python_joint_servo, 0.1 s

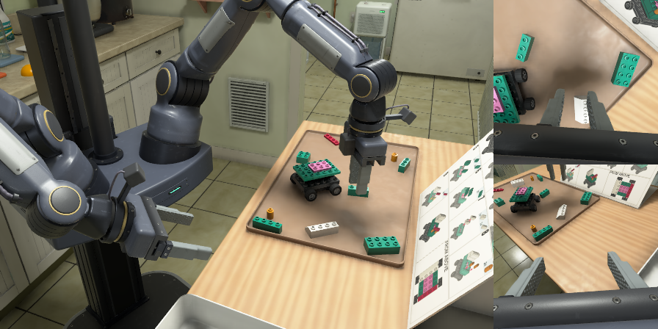R joints 31 27 23 116 54 37 -127, 467 -113 131, 33 80 -50, 92 -38 0, 87. L joints -8 41 -15 74 -11 65 54, 566 249 106, 0 0 -100, 79 -61 0, 31. Torso joints 522. Base. Camera 936 -464 609, -60 62 -51, 72 69 -1
right.servo_j([0.547, 0.475, 0.404, 2.027, 0.936, 0.643, -2.214])
right.gripper.move(0.087)
left.servo_j([-0.143, 0.723, -0.255, 1.287, -0.200, 1.140, 0.946])
left.gripper.move(0.031)
torso.move(0.522)
base.move(0.000, 0.000, 0.000)

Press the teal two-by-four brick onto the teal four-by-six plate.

left.servo_j([-0.137, 0.861, -0.228, 1.068, -0.194, 1.223, 0.895])
